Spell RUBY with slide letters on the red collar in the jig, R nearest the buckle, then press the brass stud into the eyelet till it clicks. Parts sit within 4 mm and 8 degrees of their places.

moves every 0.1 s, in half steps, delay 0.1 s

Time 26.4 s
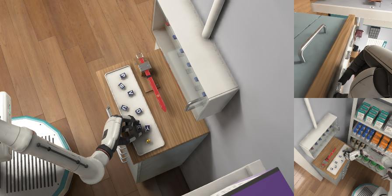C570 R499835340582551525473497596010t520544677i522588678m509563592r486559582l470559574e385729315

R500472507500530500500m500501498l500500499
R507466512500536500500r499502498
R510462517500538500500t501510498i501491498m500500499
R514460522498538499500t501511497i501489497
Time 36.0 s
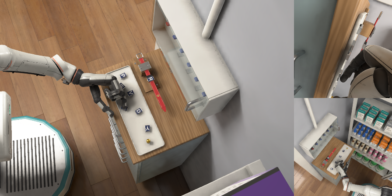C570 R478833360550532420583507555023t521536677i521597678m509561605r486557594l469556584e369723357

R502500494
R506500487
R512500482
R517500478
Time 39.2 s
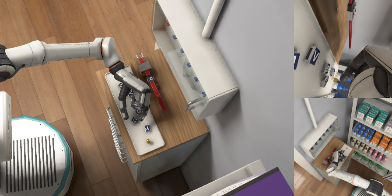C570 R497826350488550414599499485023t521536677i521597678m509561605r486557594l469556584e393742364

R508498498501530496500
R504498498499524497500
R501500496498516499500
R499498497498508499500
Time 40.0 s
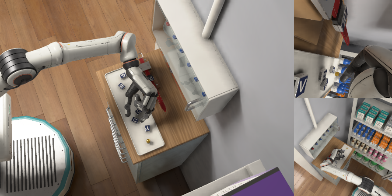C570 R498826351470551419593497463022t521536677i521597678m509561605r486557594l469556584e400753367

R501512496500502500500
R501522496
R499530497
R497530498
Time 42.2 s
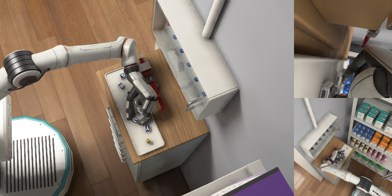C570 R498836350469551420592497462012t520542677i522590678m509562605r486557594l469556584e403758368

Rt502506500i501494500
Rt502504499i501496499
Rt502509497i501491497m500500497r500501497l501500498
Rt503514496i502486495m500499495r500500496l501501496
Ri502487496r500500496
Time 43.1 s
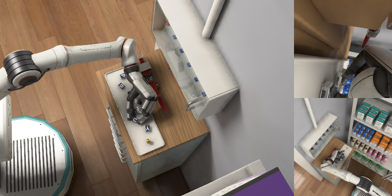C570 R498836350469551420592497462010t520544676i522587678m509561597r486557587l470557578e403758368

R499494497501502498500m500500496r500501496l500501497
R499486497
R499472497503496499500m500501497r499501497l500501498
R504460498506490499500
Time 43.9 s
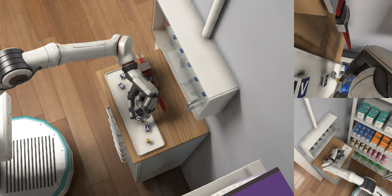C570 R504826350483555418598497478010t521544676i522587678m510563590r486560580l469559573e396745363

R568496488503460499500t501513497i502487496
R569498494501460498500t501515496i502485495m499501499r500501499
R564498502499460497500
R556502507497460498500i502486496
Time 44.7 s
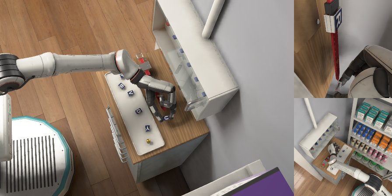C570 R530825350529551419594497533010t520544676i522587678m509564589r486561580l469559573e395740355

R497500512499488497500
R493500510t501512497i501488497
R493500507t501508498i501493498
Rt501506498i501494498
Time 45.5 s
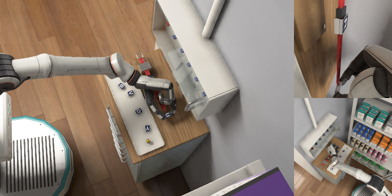C570 R530826353536550421592496540011t521543677i522587678m509564589r486561580l469559573e393739355

R495496504
R493496507500502500500
R492498509
R491498513
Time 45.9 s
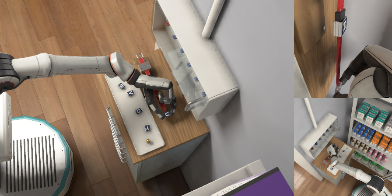C570 R529825355535550421592496539011t521543677i522587678m509564590r486561581l469559573e393739356

R489498519
R486498527
R481500535
R476500546
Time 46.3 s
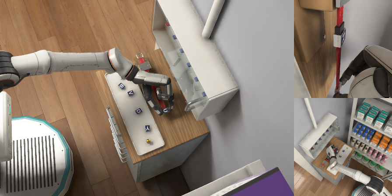C570 R527825360535550421592496539011t521543677i522587678m509564590r486561581l469559573e392739358

R472498559
R469498566t500508498i500492498r499500499
R468498568t501510497i501490497
R468498568t500511497i501489497
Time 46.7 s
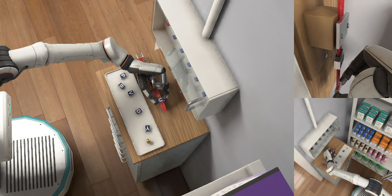C570 R521826374535551421592496539011t520544677i522588678m509564590r486561580l469559573e390739364

R469498566t501512497i502487497
R473498554t501514496i502486496
R482498534t501512497i502487497m500500499
R490496518t501514497i502486496
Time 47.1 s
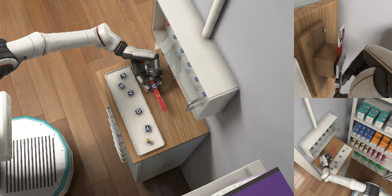C570 R515826387535550421592496539010t520544676i522587678m509564589r485561580l468559573e388741370

R496498507t501509498i501490497r500501499
R496498502t501506498i501494498
Rt501506498m500500501
Rr500499500
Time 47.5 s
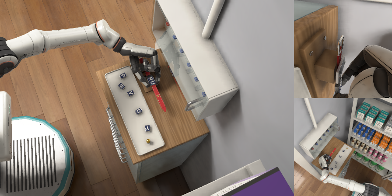C570 R514826389535550421592497539011t520544676i522588678m509564589r485562580l468559572e388741370

Rt501508498i501492498
Rt501510498i501490497
Rt501505499i501495499r500501500
Rt500499500i501500500
R498498499i500501500
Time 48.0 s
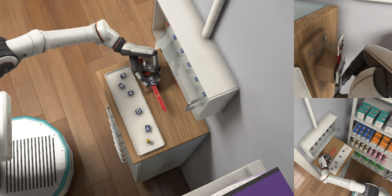C570 R514826389535550421592497539011t520543676i523588678m509564589r486561580l468559573e388741370

Rt500498500i499502500
R498496496500498500500t500498500i499502500
R496494495500496500500t500497500i499503500
R495488494500488500500t501494500i500507500m500498504r500497504l501498503
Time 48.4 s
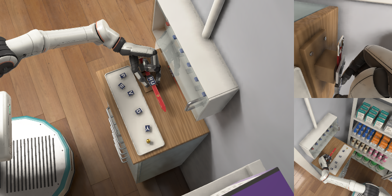C570 R514825389536550422591497540016t519541676i522591678m509564589r486561580l468559573e387740370

R492482494502476501500m500499505r500498504l501497505
R486480493503466499500i500504500m500498510r500497509l501497508
R480480491503462499500t501499500m500500507r500499506l500500505
R471484493502462501500m500500504r500500505l501500503
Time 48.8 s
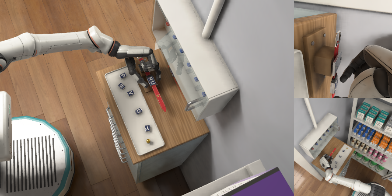C570 R513822389553550432580496560022t520536676i522597678m509562599r486558588l469556580e380731362

R466488494502460501500m500500503r500500503l501500502
R461494493502462501500m500500503r500500503l501500502
R457496492502466501500l500500502
R453498495502468501500m500500503r500499502l500500502
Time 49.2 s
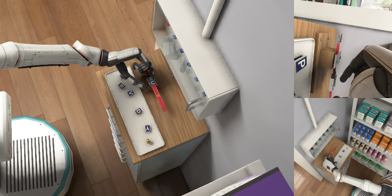C570 R505820389570550450560496580022t521536676i522597678m509562602r486558592l469556582e371722352

R454500493502472501500m500500503r500499502
R454500493501472503500m499500503l501500502
R457498492501474503500
R460498492502474501500
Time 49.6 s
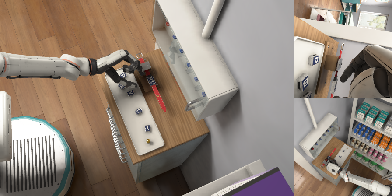C570 R496820389579551465542497591022t521536676i522597678m509562605r486557594l470556585e363717346

R463498490502474501500m500500501
R469498489502474501500
R475498488502474501500
R479500488501474503500
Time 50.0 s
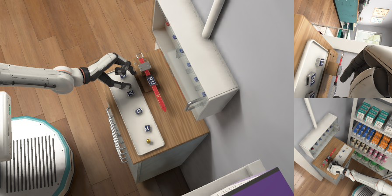C570 R489820388584551482523497597022t521536676i522597678m509561605r486557594l470556585e358715340

R480500487501472503500
R484498484502468501500
R487500484502464501500
R488502485502462501500
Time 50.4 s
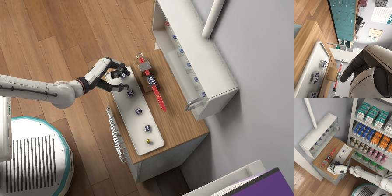C570 R486820386586551502500497600022t521536676i522597678m509561605r486557594l470556585e359715337

R487500487502462501500
R486498488501462503500
R488500489499460502500
R490502490500460500500
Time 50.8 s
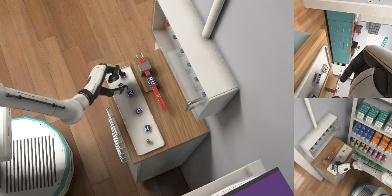C570 R483820385582551526471497596022t521536676i522597678m509561605r486557594l470556585e365717333

R490504490502460501500
R492508490502462501500
R497512491502462501500
R500518493500462500500
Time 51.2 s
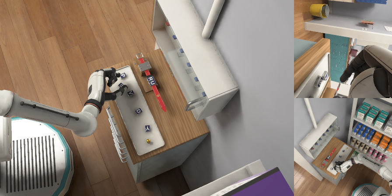C570 R481822385571551549445497583022t521536676i522597678m509561605r486557594l470556585e376722330

R502520494500464500500
R502514494500472500500
R501508496500482500500
hold
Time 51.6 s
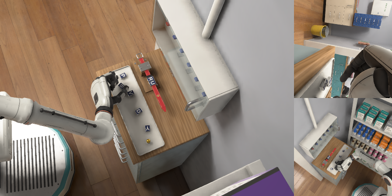C570 R481825384559551563428497570022t521536676i522597678m509561605r486557594l470556585e386728328

R497500501500498500500
hold
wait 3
R500496500
hold
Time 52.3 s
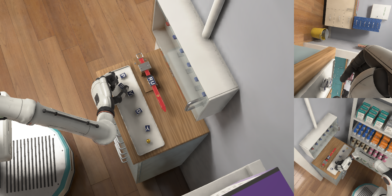C570 R481826385558551563428497569022t521536676i522597678m509561605r486557594l470556585e386728328

hold
R498500499501500498500
R505510489506500487500
R514522476509500477500
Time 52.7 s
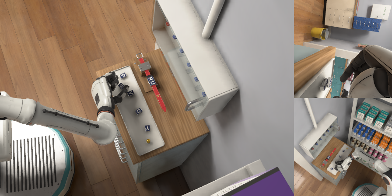C570 R481826384560548564427498569022t521536676i522597678m509561605r486557594l470556585e387729328

R520526470509500472500
R518524474511500473500
R510524485507500483500
R502522494
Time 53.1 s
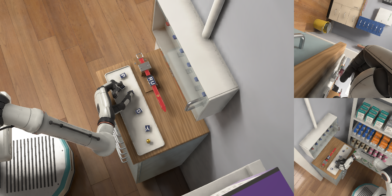C570 R486831379567532567428506569022t521536676i522597678m509561605r486557594l470556585e392734324

R497514501
R497506501
R496502499
R493500500
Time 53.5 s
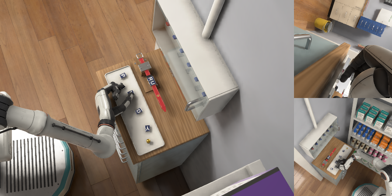C570 R486833379567532567428507569022t521536676i522597678m509561605r486557594l470556585e393735324

R486500503
R479500505
R479500505i499500499
R485500504
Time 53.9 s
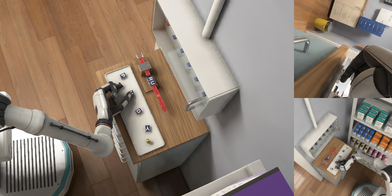C570 R483833380567532567428507569022t521536676i521596678m509561605r486557594l470556585e392733324

R491496503
R494492501i500501500
R497484501
R497478501499500502500i500501501
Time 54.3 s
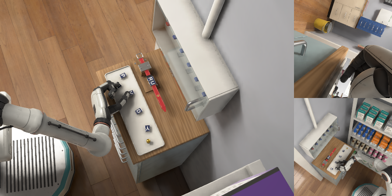C570 R482832380567533567428507569022t521536676i521597677m509562606r486557594l470556585e390732325

R489472509495500511500
R481472521493500522500
R479470527491502528500
R480472525491502528500
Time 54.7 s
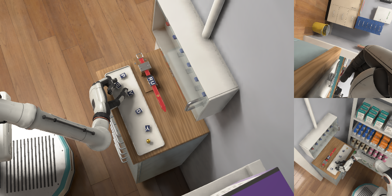C570 R479827384562545564428500569023t521536676i521598678m509562606r486557594l470556585e385728327

R488482514494500515500
hold
R497498498
hold
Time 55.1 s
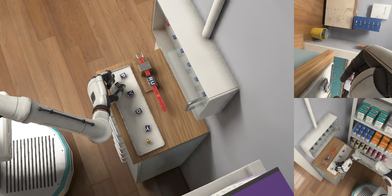C570 R477825386559551563428497569023t521536676i521598678m509562606r486557594l470556585e384727329

R498500499
R498512499500504500500
R497524498500508500500
R494530498500508500500
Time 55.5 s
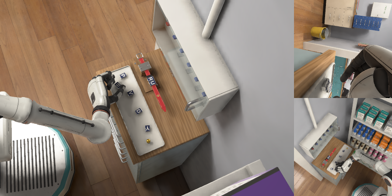C570 R477828386560551561430497571023t521536676i521598678m509562606r486557594l470556585e384727329

R497532498
R498526499500502500500
R498520499
R496512499
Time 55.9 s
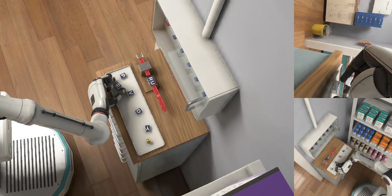C570 R477835385562551560432496573023t521536676i521598678m509562606r486557594l470556585e387729328

R497506498
R498502499
hold
hold
hold
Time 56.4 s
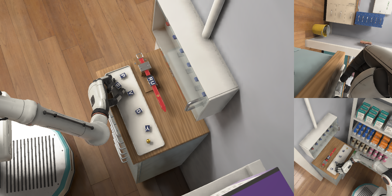C570 R477836385562551560432497573022t520536676i521598678m509562606r486557594l470556585e387729328

Rt501504501i500494500
Rt501504500
Rt501505500i500494500
Rt501506500i500493500
Ri501493500
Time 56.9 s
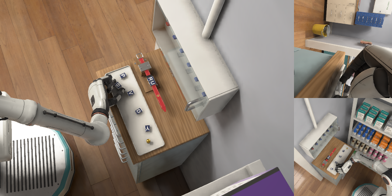C570 R477836385562551560432497573015t520541677i522591679m509561606r486557594l470556585e387729328

Rt501505500i501493500
Rt502502499i501497499
Rt502507498i500493498m500500498r500500499l500500499
Rt502513497i501488496m500499495r500500496l500500496
Rt502510498i501491498l501500496
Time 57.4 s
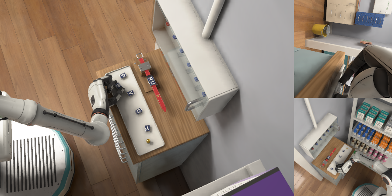C570 R477836385562551560432497573010t520543677i522586678m509562604r486557593l470556583e387729328

Rt502508498i501494498m500500495r500500496l501501496
Rm500500495r500500496l501501496
Rr500500496
Rm500500496r500501496l500501497
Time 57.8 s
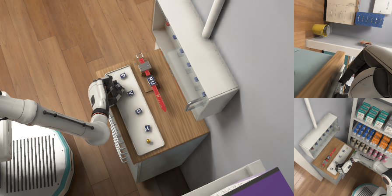C570 R477836385562551560432497573010t520543676i522587678m509561598r486557587l470557578e387729328

Rm500500496r500501496l500501497
hold
R498496499m500501496r499501497l500501497
R500492500499498502500
